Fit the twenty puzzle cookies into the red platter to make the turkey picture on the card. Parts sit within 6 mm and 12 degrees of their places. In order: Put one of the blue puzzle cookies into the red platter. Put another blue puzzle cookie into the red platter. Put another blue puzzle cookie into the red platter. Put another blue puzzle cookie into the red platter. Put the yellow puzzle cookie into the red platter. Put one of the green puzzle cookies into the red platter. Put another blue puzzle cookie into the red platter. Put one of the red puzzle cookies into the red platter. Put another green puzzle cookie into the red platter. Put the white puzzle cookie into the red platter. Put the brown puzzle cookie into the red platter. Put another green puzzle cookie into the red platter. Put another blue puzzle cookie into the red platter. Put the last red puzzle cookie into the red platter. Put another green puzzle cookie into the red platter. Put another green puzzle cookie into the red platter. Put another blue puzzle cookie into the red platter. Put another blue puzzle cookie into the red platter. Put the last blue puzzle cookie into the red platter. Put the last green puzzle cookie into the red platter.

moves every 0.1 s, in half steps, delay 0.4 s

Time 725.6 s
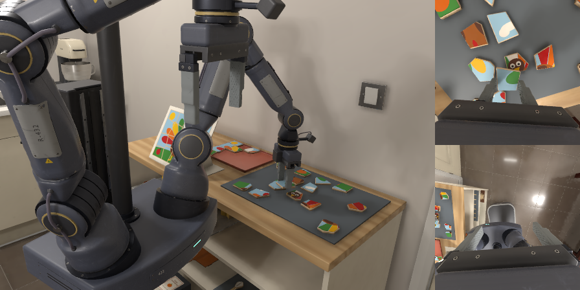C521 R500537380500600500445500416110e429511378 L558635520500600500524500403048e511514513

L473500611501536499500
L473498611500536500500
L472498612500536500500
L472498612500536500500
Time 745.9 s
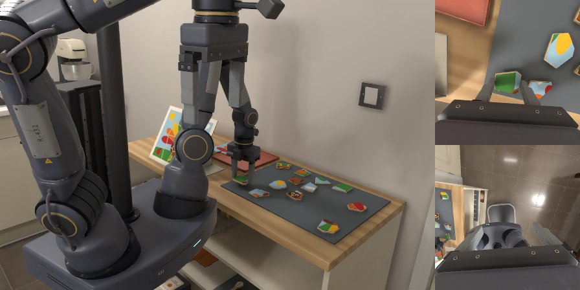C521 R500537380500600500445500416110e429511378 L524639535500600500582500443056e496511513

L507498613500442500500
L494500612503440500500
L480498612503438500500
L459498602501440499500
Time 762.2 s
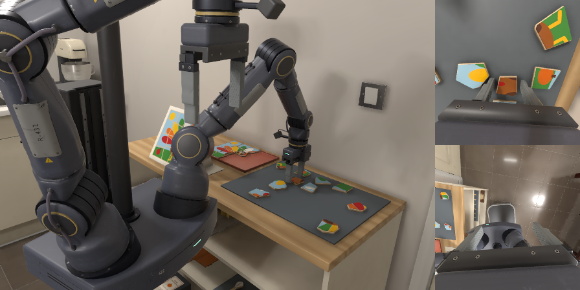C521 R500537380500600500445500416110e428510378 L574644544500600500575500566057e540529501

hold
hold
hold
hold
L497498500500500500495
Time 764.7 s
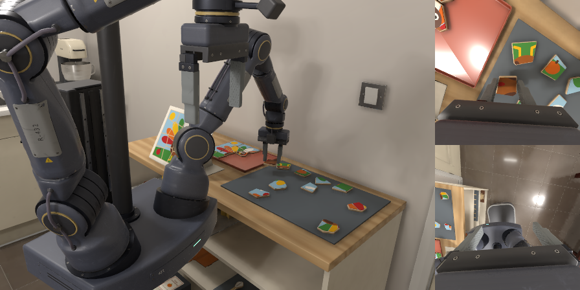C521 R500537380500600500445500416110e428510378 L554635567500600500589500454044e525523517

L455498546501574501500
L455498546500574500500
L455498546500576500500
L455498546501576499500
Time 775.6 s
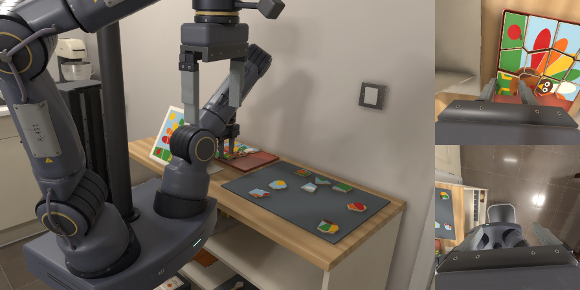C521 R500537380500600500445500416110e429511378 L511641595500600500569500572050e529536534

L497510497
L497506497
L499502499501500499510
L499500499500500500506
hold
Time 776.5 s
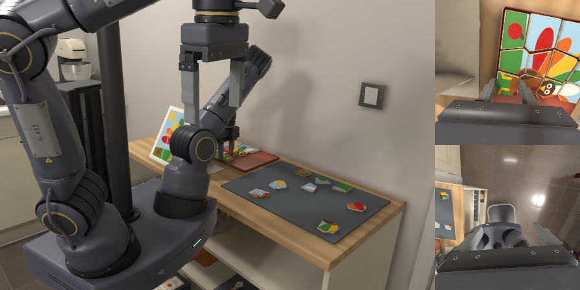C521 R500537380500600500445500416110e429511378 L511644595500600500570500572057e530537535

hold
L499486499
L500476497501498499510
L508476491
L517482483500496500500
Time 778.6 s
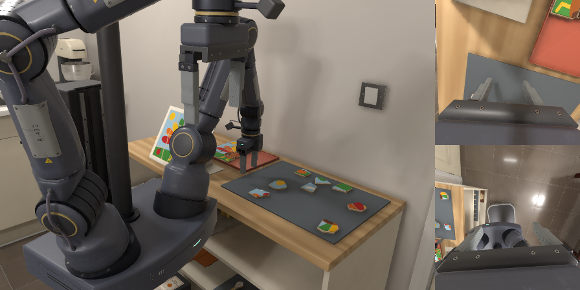C521 R500537380500600500445500416110e429511378 L531636545500600500559500581066e513513504

L510520438499498499500
L507516459
L502510475
L500504489
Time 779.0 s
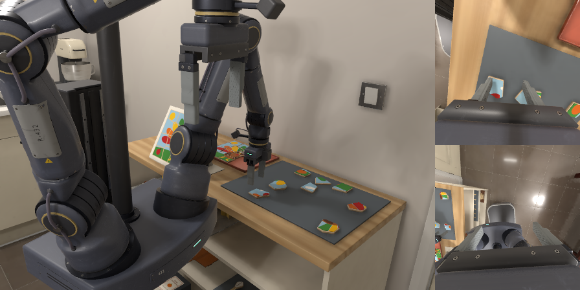C521 R500537380500600500445500416110e429511378 L537638526499600501556500583066e515512492

hold
hold
hold
hold
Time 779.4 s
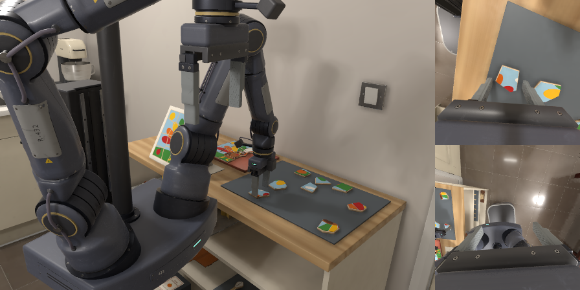C521 R500537380500600500445500416110e429511378 L538642516500600500556500583066e517513487

hold
L500498503
hold
L499500501
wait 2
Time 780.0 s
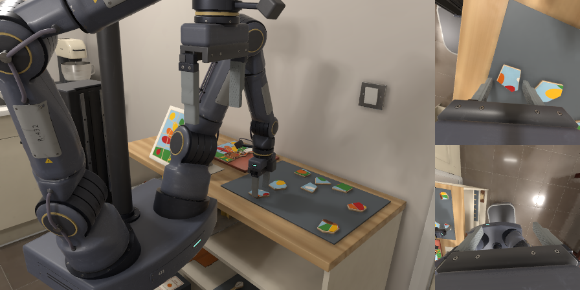C521 R500537380500600500445500416110e429511378 L539642516500600500556500583066e517513487

L497508500
L497516500500500500483
L497514500
hold
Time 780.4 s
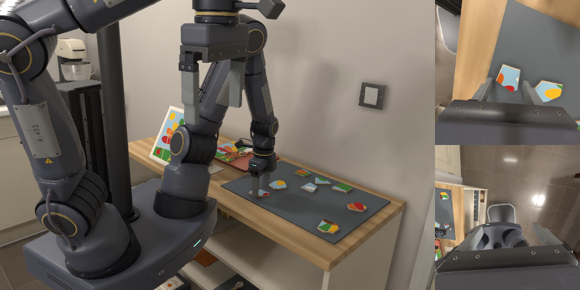C521 R500537380500600500445500416110e429511378 L539642516500600500556500583066e517513487

hold
hold
hold
L499498501
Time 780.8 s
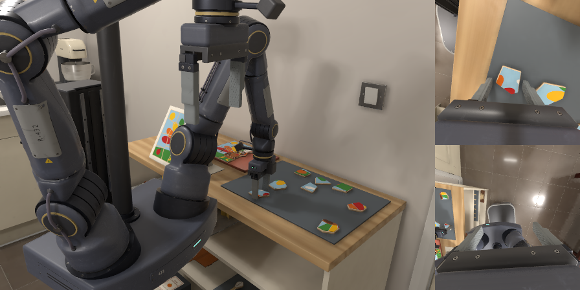C521 R500537380500600500445500416110e429511378 L539644516500600500556500583066e520515489

L499498501500500500495
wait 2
L497486500
L499474501
L500472514500506500500
L502474533500514500500
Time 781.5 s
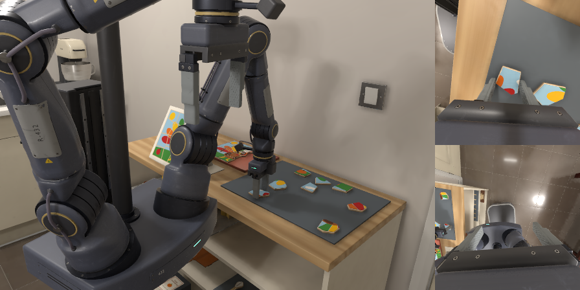C521 R500537380500600500445500416110e429511378 L539644516500600500556500583052e520515489

L504474557500526500500
L508472578500538500500
L508478595501546499500e495502562
L508488603501550499500e518512554
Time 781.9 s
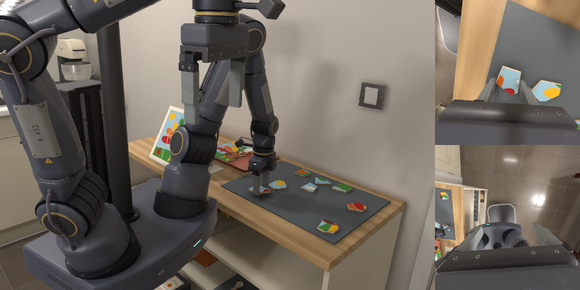C521 R500537380500600500445500416110e429511378 L539641517500600500557500582052e516513487

L509494609500552500500e544524540
L511498609500552500500e561534532
L513500613500554500500e560540542
L512500620501558499500e553544554
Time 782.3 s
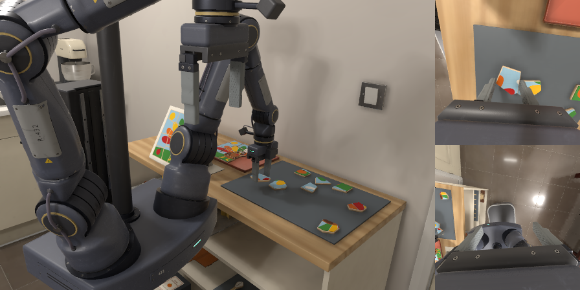C521 R500537380500600500445500416110e429511378 L541636531500600500575500566052e514512497

L510498627501562499500
L510498630501564499500
L509500634503564500500
L509504634501564499500
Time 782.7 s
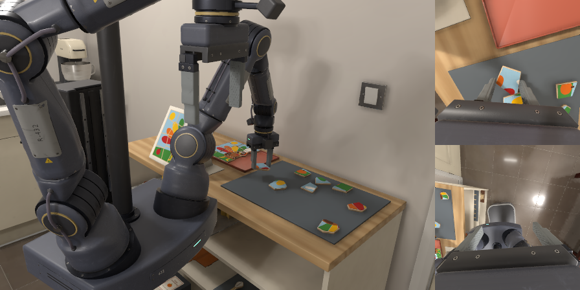C521 R500537380500600500445500416110e428511378 L544635554500600499594500533052e524519505

L509508629501562499500
L509516609501552499500
L507524585503542500500
L504522554503528500500
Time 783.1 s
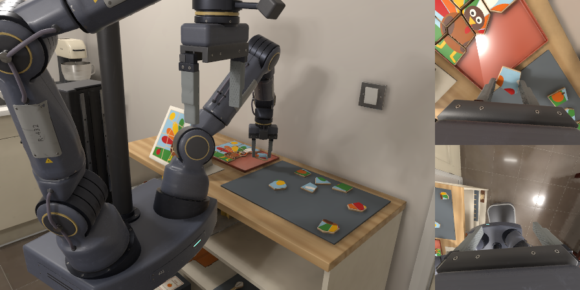C521 R500537380500600500445500416110e429511378 L547635581500600500599500488052e533530520

L500514531501516499500
L499506516
L497500506500502500500
hold
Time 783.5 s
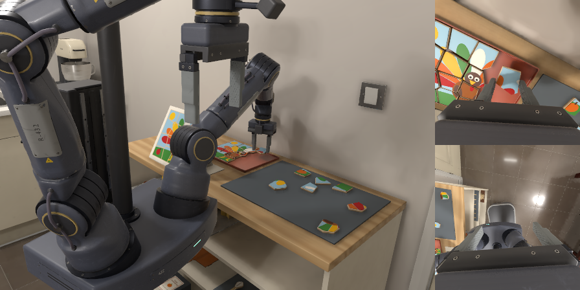C521 R500537380500600500445500416110e428511378 L549639604500600499587500451052e536544536

hold
L499498499
hold
hold
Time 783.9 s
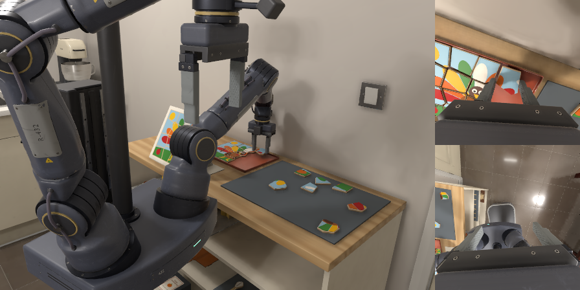C521 R500537380500600500445500416110e428511378 L549641608500600500584499445052e536548539

L499498496
hold
L499496499
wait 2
L497502500
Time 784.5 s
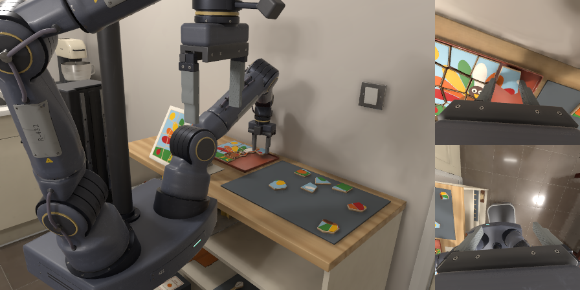C521 R500537380500600500445500416110e428511378 L549641608500600500583500445052e536548539

L497504500
L497508500
L499510499
L499508499
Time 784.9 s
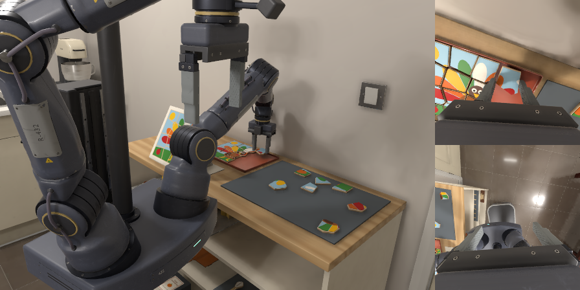C521 R500537380500600500445500416110e428511378 L549641608500600500584500445052e536548539

L499502499500500500510
L497500500500500500506
hold
L499498499
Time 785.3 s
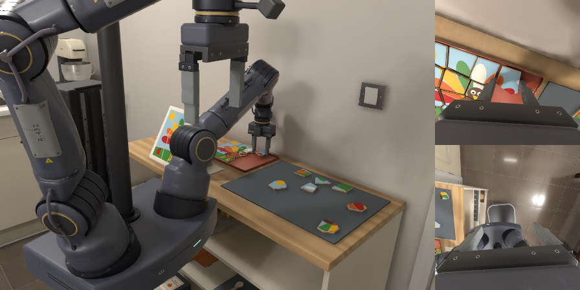C521 R500537380500600500445500416110e428511378 L549643608500600500584500445052e537549540

hold
hold
hold
hold
L497486500
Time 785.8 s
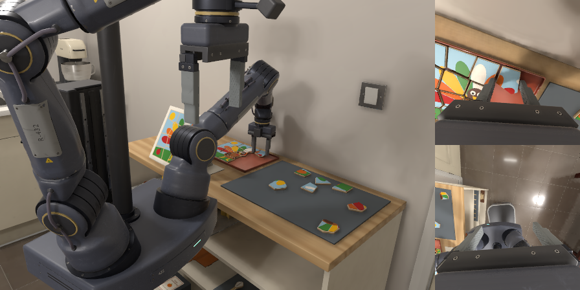C521 R500537380500600500445500416110e428511378 L549644608500600500584500445058e537549540

L497476497500500500513
L504476487
L514482474500498500500
L523482459501494499500
L533480440501492499500
L544482420500490500500
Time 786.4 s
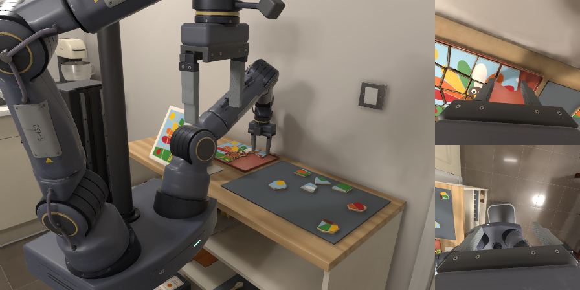C521 R500537380500600500445500416110e428511378 L549641608500600500584500445058e536548539

L552486406499490501500e515466436
L555492400500488500500
L557496399500488500500
L557498399500488500500
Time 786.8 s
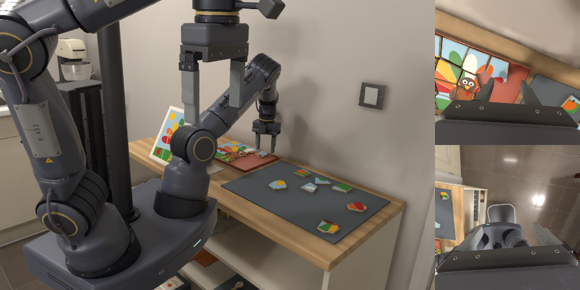C521 R500537380500600500445500416110e428511378 L554638600501600500585500448058e537542533

L557498399500488500500
L558498397500488500500
L555498400500488500500
L555498400499488499500
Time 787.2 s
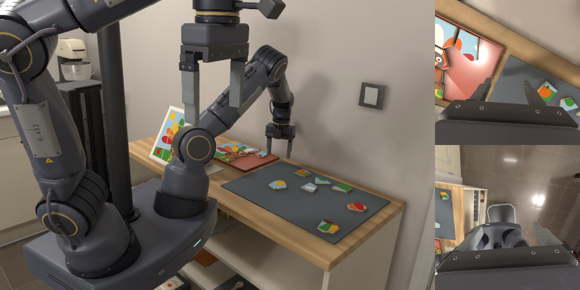C521 R500537380500600500445500416110e428511378 L566636580500600500589500455071e539535519

L557498399499488499500
L555498400500488500500e516504440
L558498397500488500500
L557498399500488500500
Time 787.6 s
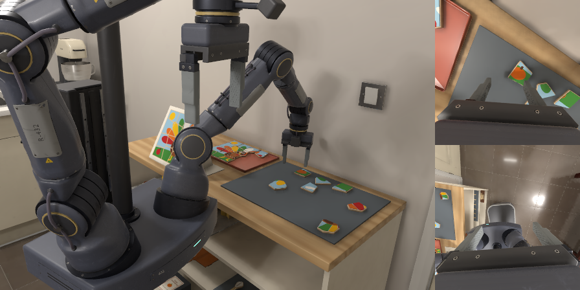C521 R500537380500600500445500416110e429511378 L578636559500600501593500463071e541531508

L557498399499488499500
L557498402499488499500
L558500397499488499500
L557506402500488500500
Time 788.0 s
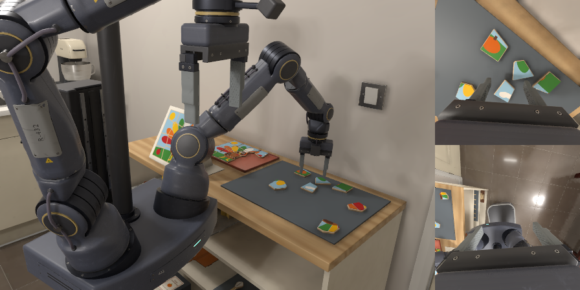C521 R500537380500600500445500416110e428511378 L591636538500600501596500471071e543531495

L554514405500488500500
L546520419500490500500
L535520439499494499500
L522516457499496499500
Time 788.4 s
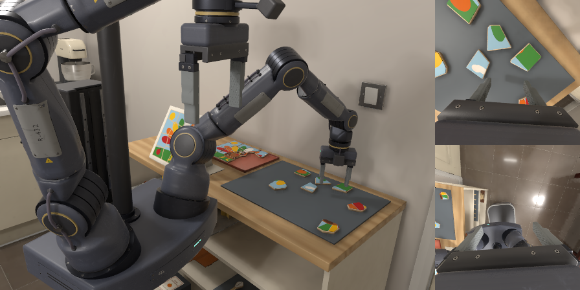C521 R500537380500600500445500416110e428511378 L603636517500600500598500480071e546534484

L511510477
L504506490
L500502497
L497498500
